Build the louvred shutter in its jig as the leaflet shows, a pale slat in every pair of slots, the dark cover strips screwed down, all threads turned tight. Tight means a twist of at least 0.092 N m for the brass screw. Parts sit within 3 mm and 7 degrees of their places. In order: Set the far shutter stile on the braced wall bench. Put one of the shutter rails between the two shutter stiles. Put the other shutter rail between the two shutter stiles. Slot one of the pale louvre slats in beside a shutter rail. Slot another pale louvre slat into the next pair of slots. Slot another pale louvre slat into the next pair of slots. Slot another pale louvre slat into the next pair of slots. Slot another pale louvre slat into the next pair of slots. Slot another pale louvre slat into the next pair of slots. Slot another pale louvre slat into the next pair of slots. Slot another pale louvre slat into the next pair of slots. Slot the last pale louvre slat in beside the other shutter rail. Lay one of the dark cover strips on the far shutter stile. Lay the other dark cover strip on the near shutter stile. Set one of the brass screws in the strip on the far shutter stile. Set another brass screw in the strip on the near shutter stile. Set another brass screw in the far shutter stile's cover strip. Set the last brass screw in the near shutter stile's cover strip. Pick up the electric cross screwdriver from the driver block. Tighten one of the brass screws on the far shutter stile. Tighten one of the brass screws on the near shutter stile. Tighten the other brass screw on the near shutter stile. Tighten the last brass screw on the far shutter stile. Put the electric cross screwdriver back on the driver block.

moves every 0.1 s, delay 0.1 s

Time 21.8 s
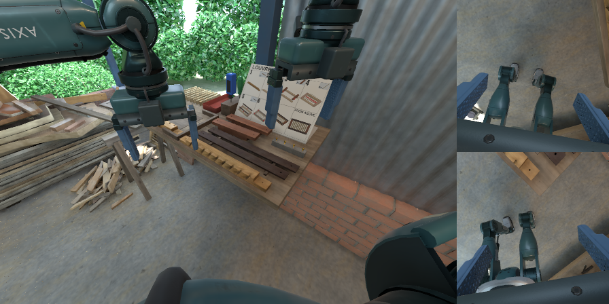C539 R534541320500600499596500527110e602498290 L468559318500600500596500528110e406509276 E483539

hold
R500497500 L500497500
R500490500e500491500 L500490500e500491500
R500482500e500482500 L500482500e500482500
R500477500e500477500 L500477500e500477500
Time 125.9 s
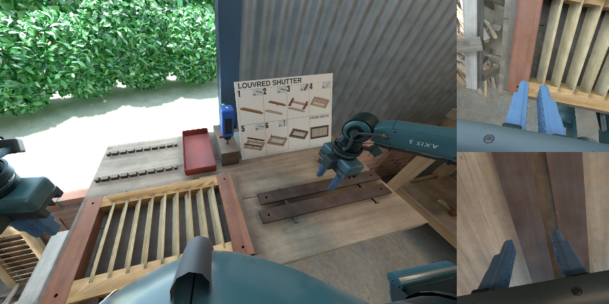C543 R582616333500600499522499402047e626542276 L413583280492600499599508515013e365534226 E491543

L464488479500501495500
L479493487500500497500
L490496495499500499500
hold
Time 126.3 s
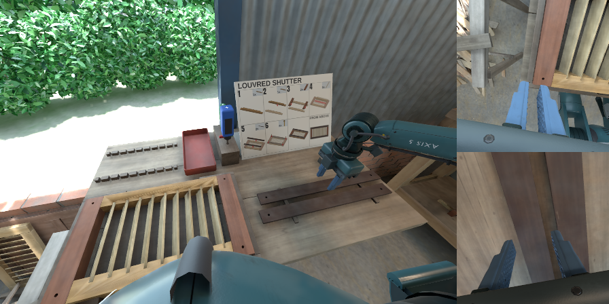C543 R582616333500600499522499402047e626542276 L398578271501600501599499514013e367549207 E491543

hold
hold
R500507501
R500514502500501499500
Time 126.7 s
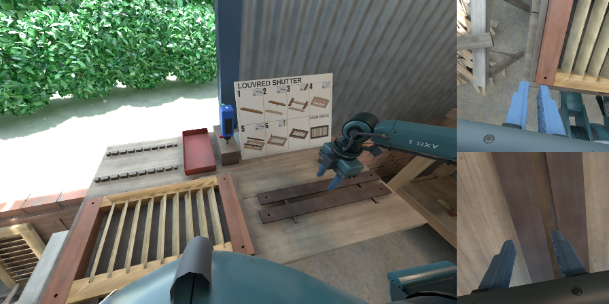C543 R582616333500600499522499402047e626542276 L397577271501600500599499514013e367549207 E491543

R500518502
R500517501500500500460
R500511500500500500460
R500504500501500500460
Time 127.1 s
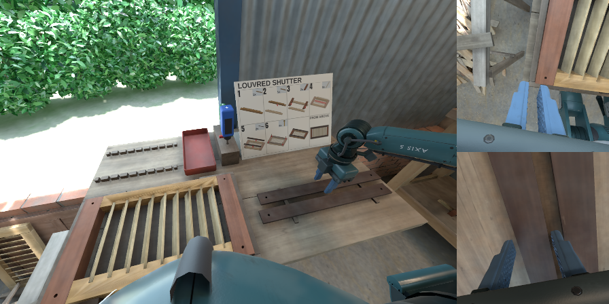C543 R582622333501600499521499402045e625543278 L397577271500600500599500514013e367549207 E491543

R500501500501500500490
R500500500500500500490
R500493500500500500490
R499484500
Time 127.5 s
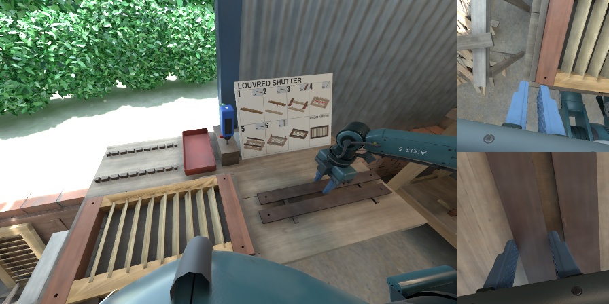C543 R582623333500600499521499402039e625543278 L397577271500600500599500514013e367549207 E491543

R495472499
R488466499
R471474498
R452488498e484493527 Le500500500
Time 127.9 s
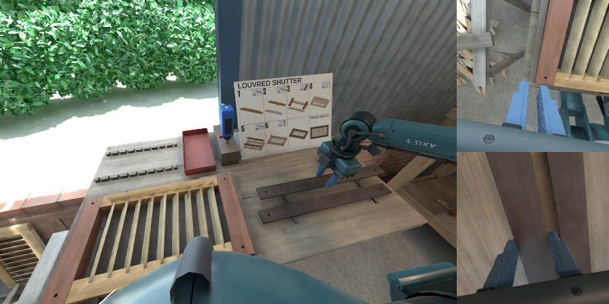C543 R580613333500600500521500402039e625541277 L397577271500600500599500514013e367549207 E491543

R437497497e475494539
R430499497e469496543
R428500495e461500545
R428500495e456499543
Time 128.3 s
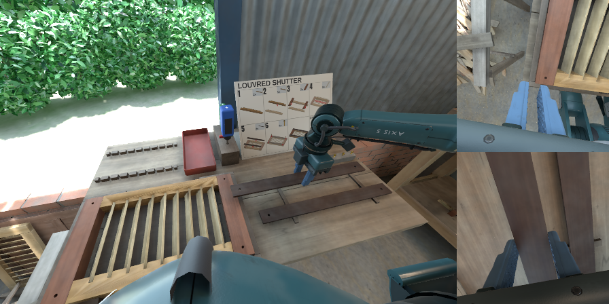C543 R556610332501600500521499402039e616539291 L397577271500600500599500514013e367549207 E491543

R428500495e450498541
R429499496
R428499496
R428500495
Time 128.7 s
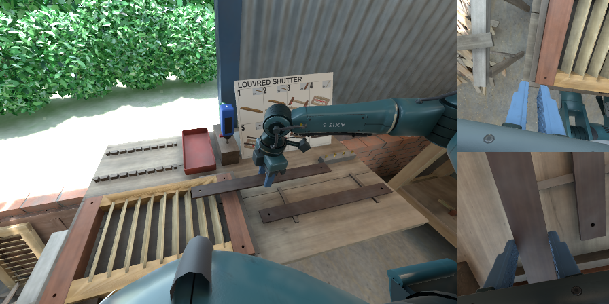C543 R527609331501600500521499402039e595538308 L397576271500600500599500514013e367549207 E491543

R428499495
R429499496500499501500
R429500496
R429500496
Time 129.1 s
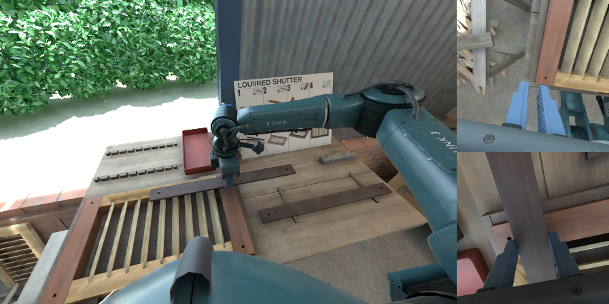C543 R497609329501600499521499402039e568540318 L397576271500600500599500514013e367549207 E491543

R428499496
R430501496
R434509496
R441515497
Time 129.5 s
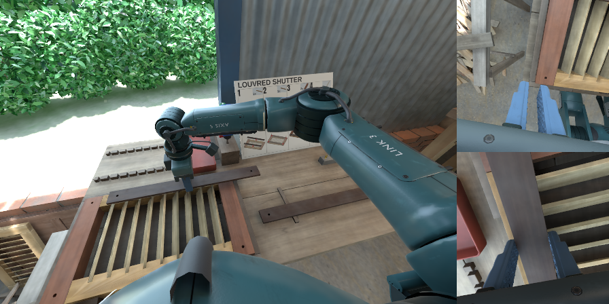C543 R467610328501600499522499402039e539543317 L397576271500600500599500514013e367549207 E491543

R459512498
R478505500
R492501502
R498500502500500500500
